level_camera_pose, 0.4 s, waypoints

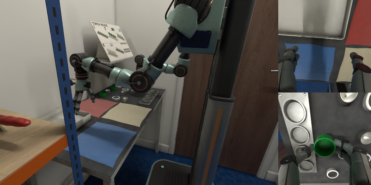R 12 386 1173, 1 100 0, -95 0 32, 46, tips 0 -33 145, 12 30 147, -12 30 147. L -273 341 715, 0 100 0, 32 0 95, 126, tips 0 75 145, 12 -74 147, -12 -74 147. Base. Camera 1216, 1 34 94, 100 -3 0
R503597543501600500405500532046t500500500i500500500m500500500 L432585429500600500532500595126t500500500i500500500m500500500 B500500500

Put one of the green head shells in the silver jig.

R527596561501600500405501532031t500513497i500489498m500489498
